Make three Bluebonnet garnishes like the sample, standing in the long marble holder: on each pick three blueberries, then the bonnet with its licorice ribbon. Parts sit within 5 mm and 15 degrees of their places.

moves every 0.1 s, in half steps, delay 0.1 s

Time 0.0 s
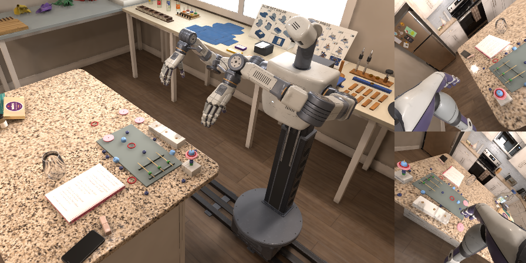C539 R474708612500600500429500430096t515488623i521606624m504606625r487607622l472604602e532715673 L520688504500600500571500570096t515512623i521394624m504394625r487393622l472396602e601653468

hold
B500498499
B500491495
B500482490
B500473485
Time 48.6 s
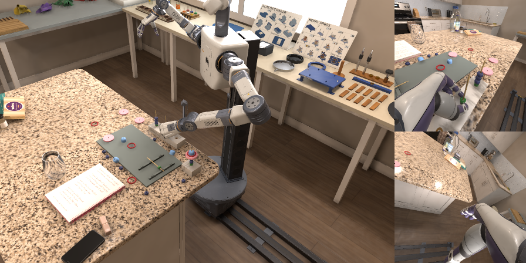C539 R423708758500600500405500467096t515488623i521606624m504606625r487607622l472604602e501715788 L465760572484576564597499525008t515471625i516437626m507456566r490458559l479460554e565689519

Lm500502504r500502504l500500503
Lt500499500m500500502r500501503
Lm500500502l500500502
Lr500500502
Lm499500502
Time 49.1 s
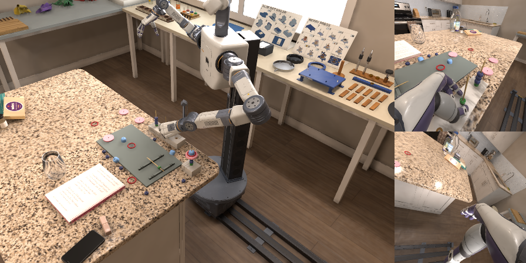C539 R423708758500600500405500467096t515488623i521606624m504606625r487607622l472604602e501715788 L465760572484576564597499525012t515473624i515433625m507458571r490461564l478460558e565689519

Lr500499502l501501502
Lm500499501
L502490492m500499501
L504472482
L504460464498498500500t500502500i500498500m500499501
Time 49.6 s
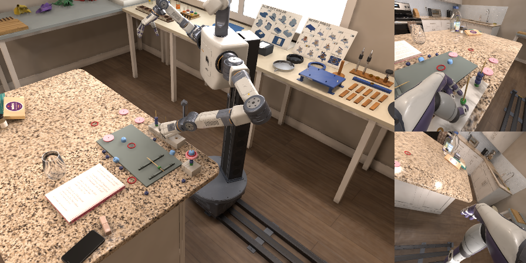C539 R423708758500600500405500467096t515488623i521606624m504606625r487607622l472604602e501715788 L465759571484576563597499525012t515473624i515433625m506458573r490460566l479461560e566689519

L502462448496496498500m500499501
L498472424494494496500t500502500m500499501
L493482402492490496500
L491488386490486494500
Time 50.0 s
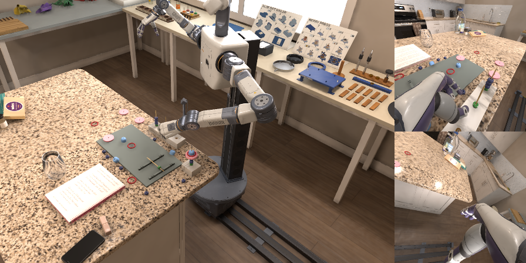C539 R423708758500600500405500467096t515488623i521606624m504606625r487607622l472604602e501715788 L465752560484578561596498528016t515475624i515431625m506457574r490460566l479461560e572689521

L491494382488484494500
L489494382486482492500
L489498384484480492500
L487500384482478492500
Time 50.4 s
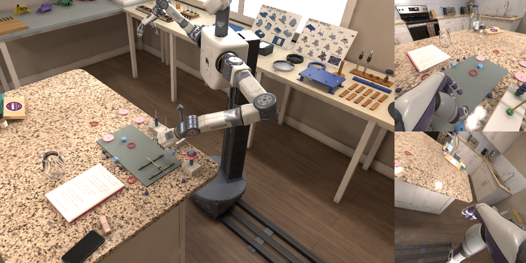C539 R423708758500600500405500467096t515488623i521606624m504606625r487607622l472604602e501715788 L463751537481583552592497539016t515475624i515431625m506457574r490460566l479461560e575688522

L487502384482478492500
L485504384482478490500
L485506382482478490500
L485508384482480490500e464492490
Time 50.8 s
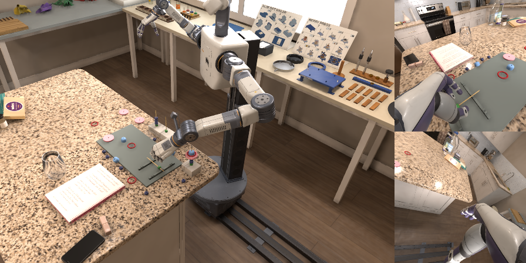C539 R423708758500600500405500467096t515488623i521606624m504606625r487607622l472604602e501715788 L461752514480589540585496552016t515475624i515431625m506457574r490460566l479461560e571688521

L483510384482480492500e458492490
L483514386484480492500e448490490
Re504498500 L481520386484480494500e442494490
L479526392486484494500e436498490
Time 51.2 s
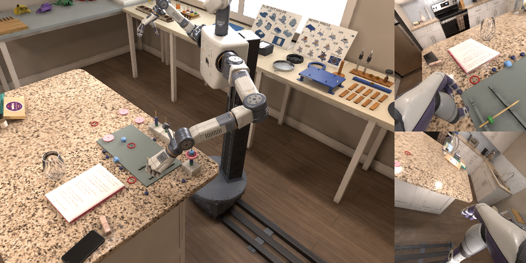C539 R423708758500600500405500467096t515488623i521606624m504606625r487607622l472604602e501715788 L458754491481594528578497563016t515475624i515431625m506457574r490460566l479461560e563687519

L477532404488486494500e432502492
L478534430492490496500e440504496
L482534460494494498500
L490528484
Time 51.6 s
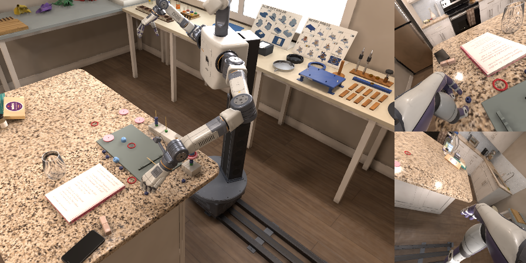C539 R423708758500600500405500467096t515488623i521606624m504606625r487607622l472604602e501715788 L454760474482596520572499569016t515475624i515431625m506457574r490460566l479461560e551687517

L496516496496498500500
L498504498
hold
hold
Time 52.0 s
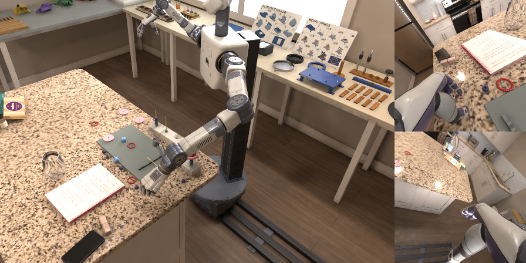C539 R423708758500600500405500467096t515488623i521606624m504606625r487607622l472604602e501715788 L453763473482597518571500570016t515475624i515431625m506457574r490460566l479461560e547687517

hold
L482496512
L464492526
L446492538
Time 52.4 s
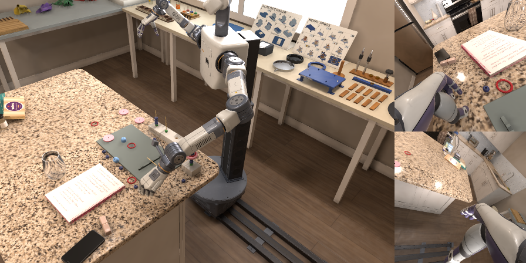C539 R423708758500600500405500467096t515488623i521606624m504606625r487607622l472604602e501715788 L451763474482597518571500570016t515475624i515431625m506457574r490460566l479461560e547687517

L444496540
L452502534
L468508524
L486508510
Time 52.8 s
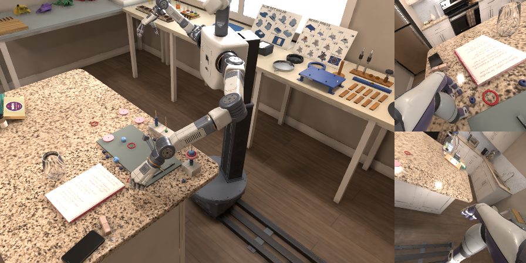C539 R423708758500600500405500467096t515488623i521606624m504606625r487607622l472604602e501715788 L441762481482597518571500570016t515475624i515431625m506457574r490460566l479461560e540686518

L496504504
hold
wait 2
L494514506
L490526512
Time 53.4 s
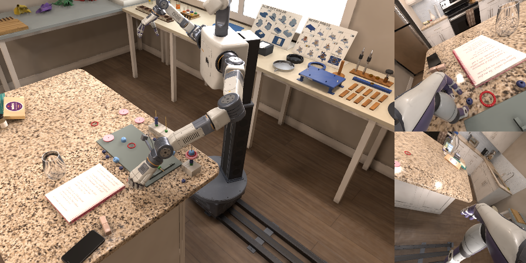C539 R423708758500600500405500467096t515488623i521606624m504606625r487607622l472604602e501715788 L440763482482597518571500570016t515475624i515431625m506457574r490460566l479461560e538687518

L490532512
L494526508t500495500i500505500
L496518504
Lt500495500i500505500
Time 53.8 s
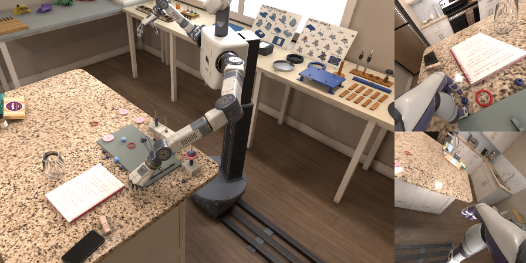C539 R423708758500600500405500467096t515488623i521606624m504606625r487607622l472604602e501715788 L439768483482597518571500570015t515474624i515432625m506457574r490460566l479461560e536688518

Lt500496500i500505500
Lt500497500i501505500
Lt500496500i501505500
Lt500499500i500502500
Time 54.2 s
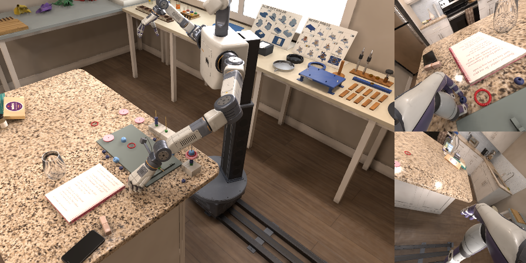C539 R423708758500600500405500467096t515488623i521606624m504606625r487607622l472604602e501715788 L438769484482597518571500570006t515469624i515438626m506457574r490460566l479461560e535689518

Lt500495498i500505498m500500499r500500498l500500498
L500490502i501506498m500500497r500500497
L500470502500502500500t501493498i501507498l500500497
L504446514500506500500m500500497r500500497
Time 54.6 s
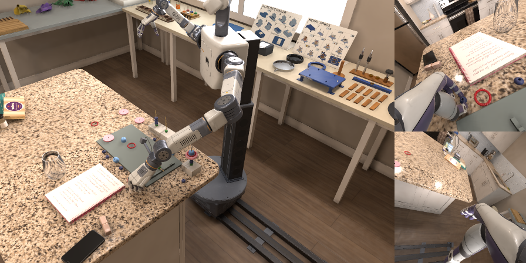C539 R423708758500600500405500467096t515488623i521606624m504606625r487607622l472604602e501715788 L438769484482597518571500570005t515468624i516440625m506456573r491460564l479461558e535688518

L512428534500512500500m500500497r500500497l500500498
L518422562500516500500m500500497l500500498
L524426580502520500500t501494499m500500497r499499498l500499498
L527436592502524500500e560482500
